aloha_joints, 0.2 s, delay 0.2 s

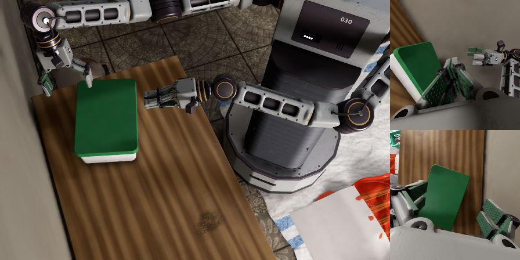R joints 88 50 -31 31 -119 111 -53, 653 -673 303, 22 34 -91, 52 -83 -18, 112. L joints 74 -12 -78 72 -153 28 -47, 582 -447 281, 46 -86 -21, 10 -18 98, 0. Torso joints 243. Camera 1203 -102 1362, -47 -14 -87, -38 92 5
[1.286, -0.210, -1.355, 1.256, -2.674, 0.480, -0.826, 0.00, 1.534, 0.875, -0.533, 0.538, -2.072, 1.940, -0.925, 1.00, 0.243]

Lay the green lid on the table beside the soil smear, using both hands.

[1.284, -0.212, -1.357, 1.254, -2.675, 0.479, -0.825, 0.00, 1.531, 0.879, -0.541, 0.546, -2.059, 1.940, -0.920, 1.00, 0.203]
